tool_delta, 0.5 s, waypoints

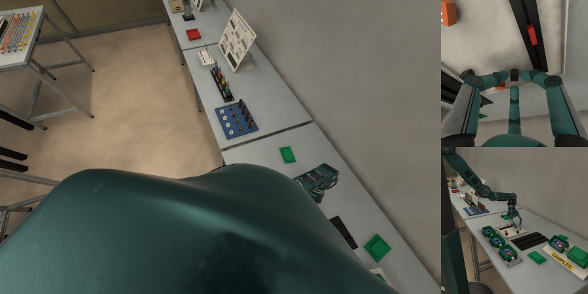R 466 828 101, 29 96 -3, 55 -14 82, 27, tips 0 -22 153, 19 11 153, -19 11 152. Base. Camera 859, 0 90 43, 100 0 0

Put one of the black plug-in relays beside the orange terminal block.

R500500501500500500489t500506500i495497500m504498500 B500500500
